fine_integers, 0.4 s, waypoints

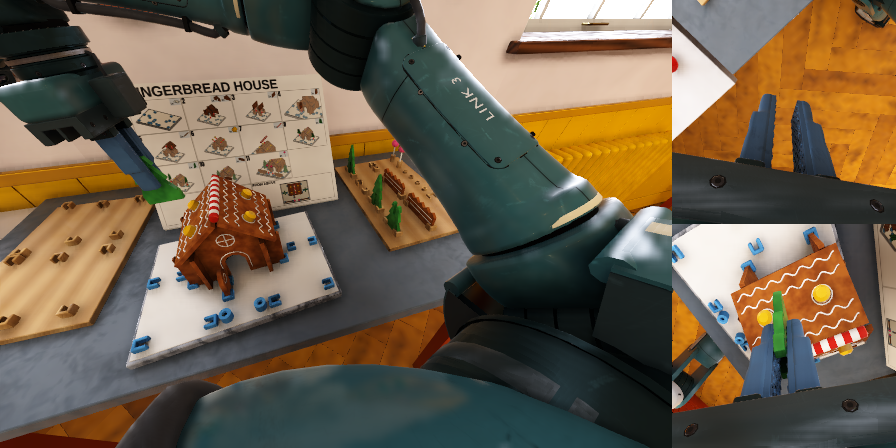R 457 27 205, -4 -12 -99, 91 -40 1, 7. L 348 390 292, 0 1 -100, -94 -35 0, 15. Base. Head -32 43. Camera 99 -44 364, 62 -39 -68, -53 -85 0
45738,2693,20454,25683,16737,-1543,692,34762,39047,29155,-25710,17936,55,1463,0,0,0,-5630,7463

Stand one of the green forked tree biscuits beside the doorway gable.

45220,8283,12808,23892,19052,-1523,711,34783,39044,29144,-25716,17941,51,1463,4,13,5,-5625,7464
